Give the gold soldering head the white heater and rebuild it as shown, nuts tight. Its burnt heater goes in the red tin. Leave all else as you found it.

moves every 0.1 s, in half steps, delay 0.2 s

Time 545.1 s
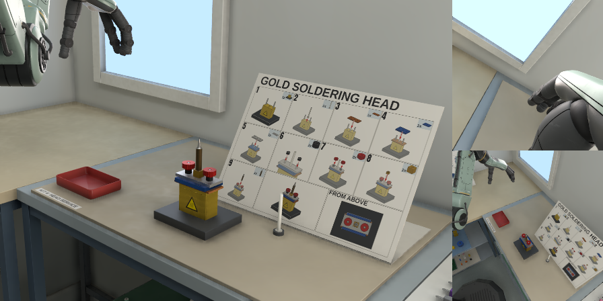C517 R427547575500600500576500565115t519487648i527625649m505626650r484626645e415535480

hold
Rm500498500
Ri497500500m500477498r500488501
Ri495500500m501448482r500451492
Ri493500499m502437455r502430465
Rm502455450r503442438
Rm502481466r503474446
Rm501496487
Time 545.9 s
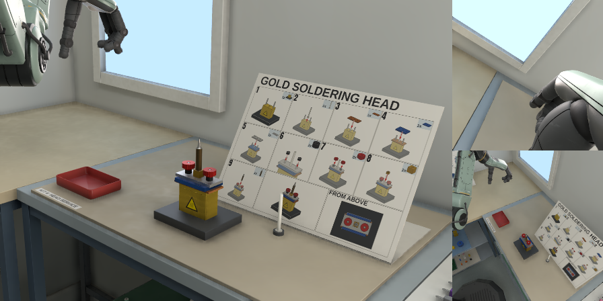C517 R427547575500600500576500565083t519487647i520622650m507557608r486553609e415536480

Rm500499493r500500492
Ri500501500m500500494
R510502491t500503501i500497500
R525506478500498500500t500507501i500493500
R544510462t500510501i500491500
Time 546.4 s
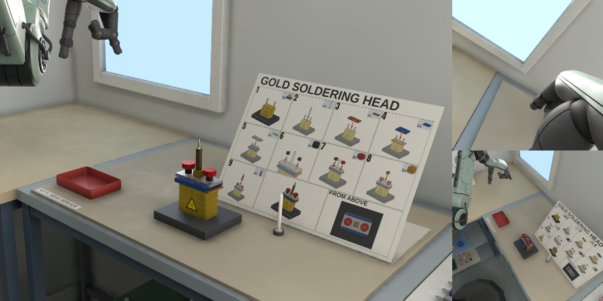C517 R428547575500600500576500565080t520488648i520620650m508553590r486548580e415536479

R560514449501496498500t500511500i500491500
R570518441501494498500t500510500i500490500
R574520438t500510500i500490500
R574520438500496500500t500510500i500490500
R575518436501496498500t500511500i500490500
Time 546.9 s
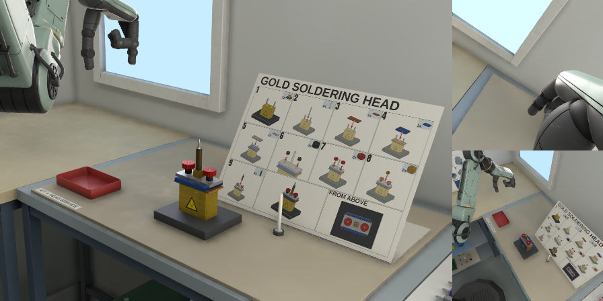C517 R444551560501600501574499567055t520504649i520604650m508553590r486548580e424546467

R575518436501496498500t500511500i500489500
R575520436501496498500t500510500i500489500
R576520437501496498500t500510500i500489500
R574520438498496499500t500510500i501489500
R574520438498496499500t500510500i500495500
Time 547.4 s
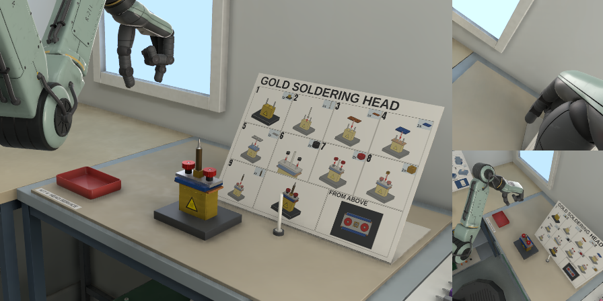C517 R465557542502600503571497571030t520520649i520587650m508553589r486548580e432554451

R575520436501496498500t500510500i500495500
R575518436501496498500t500503499i500494499r500500499
R575518436501494498500t501517495i503478494m500500497r500500497
R574518438t500501500i500499500m500500501r500501500
R570518441501496498500t500501500i500500501m500500501
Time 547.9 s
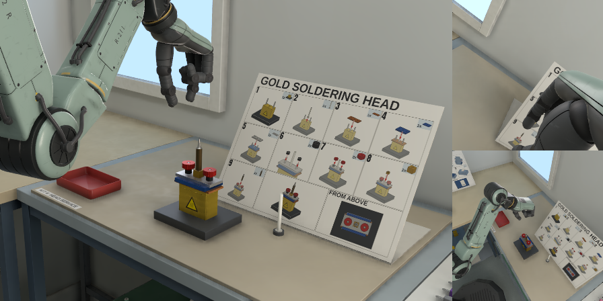C517 R485562524502600503567496574009t520534647i521572648m508553589r486548579e437559437

R560516451t501511497i501492497m500500498r500500498
R543512464501498498500t499499501i499505501m500500501r500499500
R525508478t499496502m500500501
R508502490r500500502
hold
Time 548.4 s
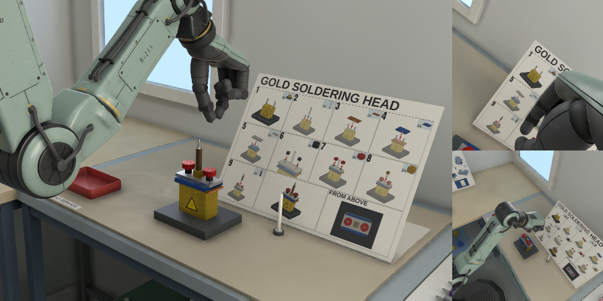C517 R499566512503600504565495576006t519538648i521574649m508553590r487548579e438560429

hold
hold
hold
R498494499
R494490500
R481494499
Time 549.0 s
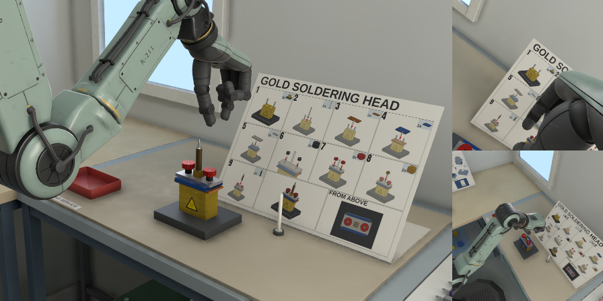C517 R499565512503600504565495576011t519535649i521577650m508553590r486548580e438560429

R468504498500498500500
R466514499
R470518498
R483520499
R496518500
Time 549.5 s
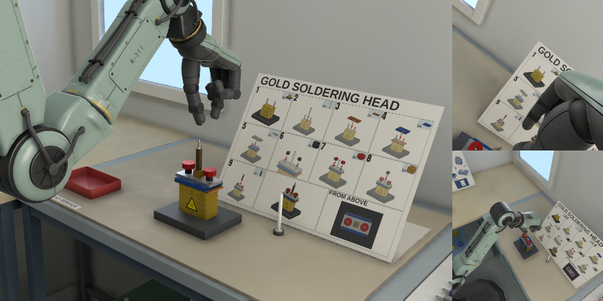C517 R493566512504600504564494576011t519535649i521577650m508553590r486548580e434561426

R500512500
hold
hold
hold
R500516500
